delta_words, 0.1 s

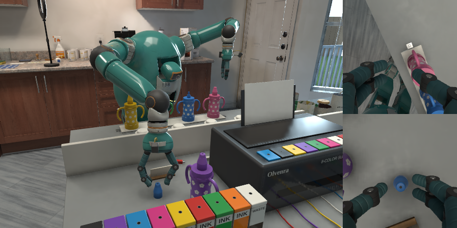R -39 433 603, 0 97 -25, -100 0 0, 36, tips 0 -27 145, 12 26 147, -12 26 146. L 303 262 1330, 1 100 0, -10 0 -100, 35, tips 0 26 145, 12 -26 147, -12 -26 147. Base. Camera 491, 0 35 94, 100 0 0

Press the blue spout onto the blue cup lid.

R down 22 tipaway 0t500500500i500500500m500500500 L right 0t500500500i500500500m500500500 B500500500
